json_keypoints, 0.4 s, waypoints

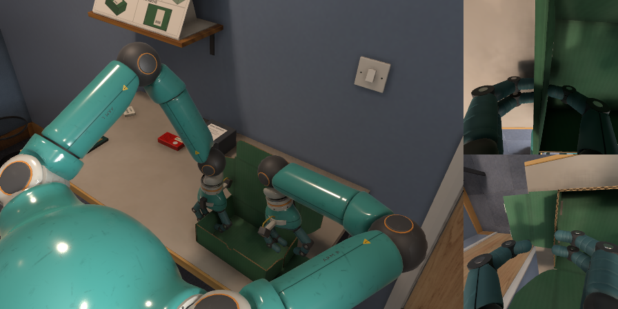R 460 -139 97, 3 -28 -96, -1 96 -28, 30, tips 0 -22 129, 12 28 135, -12 24 132. L 452 109 20, 0 0 -100, -1 -100 0, 13, tips 0 17 131, 12 -13 129, -12 -13 129. Base. Camera -128 -407 871, 63 49 -61, 63 -78 2
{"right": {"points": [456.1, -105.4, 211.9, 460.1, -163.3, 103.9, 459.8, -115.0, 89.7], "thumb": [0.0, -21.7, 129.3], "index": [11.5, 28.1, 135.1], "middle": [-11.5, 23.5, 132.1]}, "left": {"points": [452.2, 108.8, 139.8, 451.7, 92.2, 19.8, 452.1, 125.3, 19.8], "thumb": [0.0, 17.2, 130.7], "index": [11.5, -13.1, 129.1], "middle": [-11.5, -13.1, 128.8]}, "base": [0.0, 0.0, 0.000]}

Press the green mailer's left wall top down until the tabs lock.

{"right": {"points": [402.5, -46.7, 224.8, 423.9, -73.7, 107.7, 420.5, -29.0, 105.4], "thumb": [0.0, -21.6, 129.3], "index": [11.5, 20.1, 130.5], "middle": [-11.5, 20.7, 130.3]}, "left": {"points": [452.2, 108.4, 138.9, 451.8, 98.1, 18.9, 452.0, 118.3, 18.9], "thumb": [0.0, 0.2, 116.8], "index": [11.5, -3.3, 125.2], "middle": [-11.5, -3.2, 125.0]}, "base": [-0.1, 0.4, 0.000]}
